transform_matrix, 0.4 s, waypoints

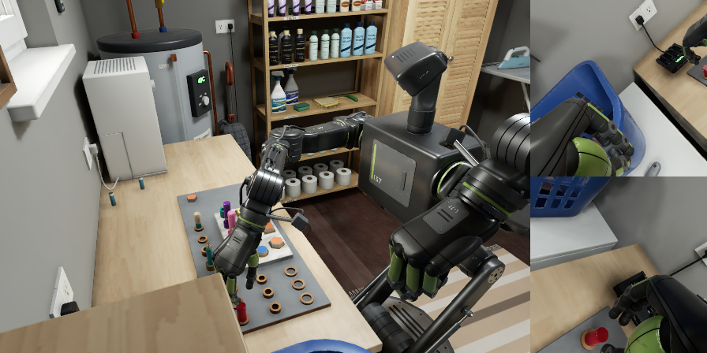R 627 146 100, -2 -1 -100, 91 41 -2, 29, tips 15 25 125, 24 69 125, 6 69 125, -10 41 66, -21 39 60. L 478 422 304, 0 1 -100, -98 19 0, 0, tips 15 -41 123, 24 -49 125, 6 -50 125, -10 -41 61, -22 -40 55. Camera 786 659 674, -34 -80 -49, -91 41 -3
right matrix: -0.413 0.910 -0.018 0.627 0.911 0.413 -0.014 0.146 -0.005 -0.022 -1.000 0.100; gripper: 0.029; thumb: 0.015 0.025 0.125; index: 0.024 0.069 0.125; middle: 0.006 0.069 0.125; ring: -0.010 0.041 0.066; little: -0.021 0.039 0.060
left matrix: -0.191 -0.982 0.005 0.478 -0.982 0.191 0.011 0.422 -0.012 -0.002 -1.000 0.304; gripper: 0.000; thumb: 0.015 -0.041 0.123; index: 0.024 -0.049 0.125; middle: 0.006 -0.050 0.125; ring: -0.010 -0.041 0.061; little: -0.022 -0.040 0.055

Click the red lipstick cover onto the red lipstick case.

right matrix: -0.409 0.912 -0.018 0.633 0.913 0.409 -0.003 0.142 0.004 -0.018 -1.000 0.083; ring: -0.010 0.040 0.066
left matrix: -0.192 -0.981 0.004 0.478 -0.981 0.192 0.013 0.420 -0.013 -0.002 -1.000 0.304; thumb: 0.016 -0.044 0.123; index: 0.023 -0.049 0.124; middle: 0.006 -0.049 0.124; little: -0.021 -0.040 0.055
